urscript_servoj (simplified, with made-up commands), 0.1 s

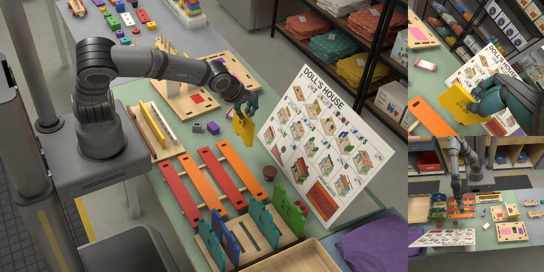R joints 102 30 84 120 -31 24 -5, 459 -143 214, 1 0 -100, 100 3 1, 5, tips 12 29 104, 20 47 106, 5 47 106. Torso joints 579. Base. Camera -93 -981 1103, 32 64 -70, 90 -44 0
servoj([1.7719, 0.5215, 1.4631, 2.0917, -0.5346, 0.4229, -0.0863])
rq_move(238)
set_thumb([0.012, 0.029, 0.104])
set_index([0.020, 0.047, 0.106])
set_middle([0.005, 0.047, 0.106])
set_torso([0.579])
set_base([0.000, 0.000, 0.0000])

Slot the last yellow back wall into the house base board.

servoj([1.5704, 0.3515, 1.4256, 2.1739, -0.5161, 0.3178, 0.1333])
rq_move(255)
set_thumb([0.012, 0.035, 0.102])
set_index([0.019, 0.044, 0.105])
set_middle([0.005, 0.043, 0.104])
set_base([0.000, 0.000, -0.0002])
